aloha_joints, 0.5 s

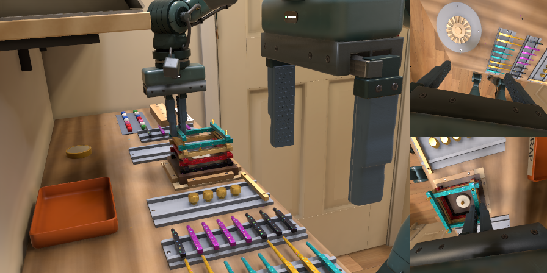R joints 101 39 -116 77 -77 74 -56, 550 -261 90, 0 0 -100, 100 1 0, 7. L joints 111 36 -110 81 -72 86 -138, 533 207 201, 0 0 -100, 0 -100 0, 110. Torso joints 366. Base. Camera 695 470 322, -25 -91 -32, -96 28 -6
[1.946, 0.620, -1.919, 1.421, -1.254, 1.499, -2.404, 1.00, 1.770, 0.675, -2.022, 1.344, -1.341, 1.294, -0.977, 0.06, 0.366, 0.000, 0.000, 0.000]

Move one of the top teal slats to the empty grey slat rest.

[1.945, 0.621, -1.919, 1.422, -1.254, 1.498, -2.404, 1.00, 1.839, 0.784, -2.033, 1.316, -1.317, 1.364, -1.119, 0.00, 0.366, 0.000, 0.000, 0.000]
